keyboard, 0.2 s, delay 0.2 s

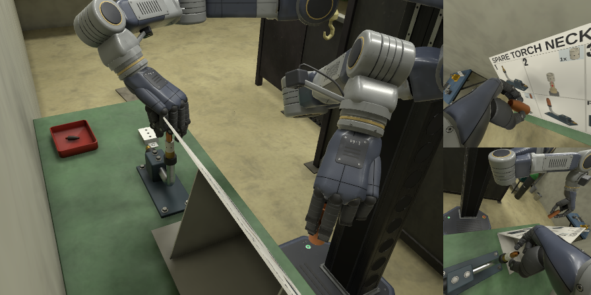R -90 421 641, 1 100 -1, 93 -1 -36, 13, tips 15 27 124, 15 67 125, 6 44 74, -10 40 66, -21 39 59. L 158 401 390, 0 100 0, 40 0 92, 17, tips 16 -30 124, 24 -61 126, 6 -61 125, -10 -43 56, -22 -42 51. Base. Camera 607, 2 58 82, 100 -4 0

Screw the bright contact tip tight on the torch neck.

R> q3 x9 thumb 0 1 0 index 0 -2 0 L> x15
